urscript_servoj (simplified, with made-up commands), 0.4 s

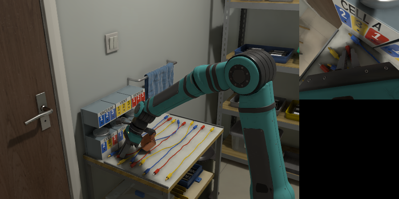R joints -6 11 115 40 46 91, 728 170 16, 19 48 -86, 93 -37 0, 12. Base. Camera -283 763 769, 74 -55 -39, -61 -79 -2
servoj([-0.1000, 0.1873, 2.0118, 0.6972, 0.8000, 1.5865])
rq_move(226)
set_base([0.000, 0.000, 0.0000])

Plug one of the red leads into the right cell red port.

servoj([-0.0960, 0.1598, 2.0026, 0.6823, 0.7993, 1.6598])
rq_move(255)
set_base([0.000, 0.000, 0.0001])
